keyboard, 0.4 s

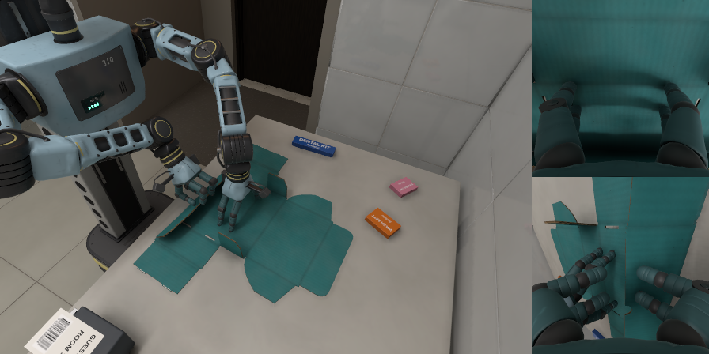R -139 632 510, 52 79 -31, -68 61 41, 32, tips 19 -22 109, 19 26 110, -19 26 110, -19 -21 109. L -50 669 521, 0 100 0, -51 0 -86, 112, tips 18 66 131, 19 -66 131, -19 -67 131, -19 66 131. Base. Camera 684, 3 72 69, 100 -4 0

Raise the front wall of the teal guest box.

R> a42 r10 w25 i2 j3 z8 thumb 0 -3 2 index 0 5 1 middle 0 5 1 ring 0 -3 1 L> x10 index 0 0 -1 middle 0 1 0 ring 0 -1 0
